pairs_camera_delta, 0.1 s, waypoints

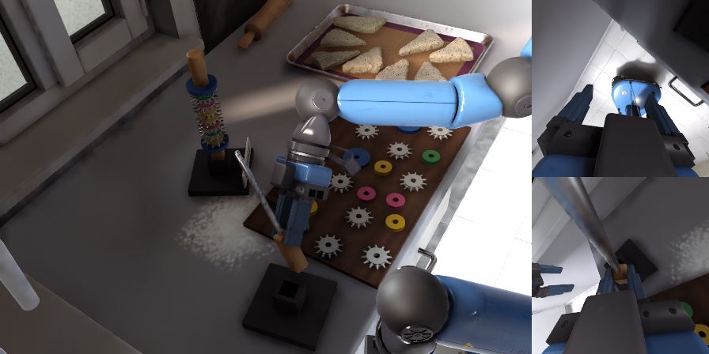R 35 95 860, -22 97 7, -53 -18 83, 25. L 179 288 723, 10 69 72, 14 -72 67, 94. Base. Camera 818, -10 -69 -72

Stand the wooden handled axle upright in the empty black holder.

R: position x=+0 y=+3 z=-6 rotation rx=+0.9 ry=-4.6 rz=-0.5 grip=-25 | L: position x=+0 y=+0 z=+0 | base forward=+0 left=+0 turn_left=+0.0
